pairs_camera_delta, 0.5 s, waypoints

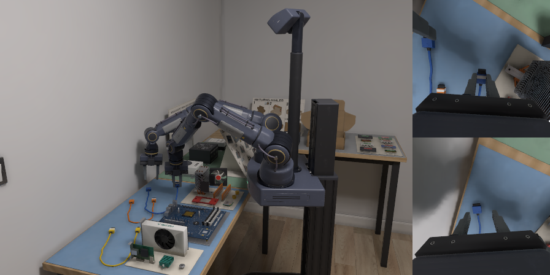R -282 203 1859, -4 97 26, 99 1 12, 50. L -143 231 1790, 1 88 47, 100 -4 7, 20. Base. Camera 748, -2 -96 -26

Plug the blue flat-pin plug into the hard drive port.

R: position x=-14 y=+9 z=-14 rotation rx=+0.0 ry=+0.0 rz=+0.4 | L: position x=+0 y=+1 z=+0 rotation rx=-0.1 ry=+0.0 rz=+0.0 grip=-19 | base forward=+0 left=+0 turn_left=+0.0
